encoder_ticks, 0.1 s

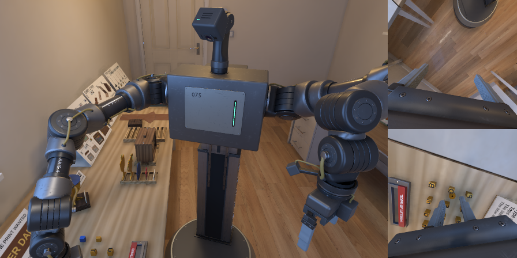R joints 90 20 -124 58 -60 17 -95, 641 -295 79, 0 0 -100, 73 -68 0, 34. L joints 130 41 -123 112 -74 25 -153, 485 321 338, 0 1 -100, -78 63 0, 110. Torso joints 756. Base. Camera 919 145 793, -85 -24 -47, -27 96 1
3071,2278,636,2708,1365,2246,970,34,3525,2511,644,3322,1203,2332,308,110,756,0,0,2048

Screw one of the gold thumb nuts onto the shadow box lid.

3065,2276,633,2699,1371,2246,967,34,3525,2511,643,3322,1203,2332,308,110,756,0,0,2048
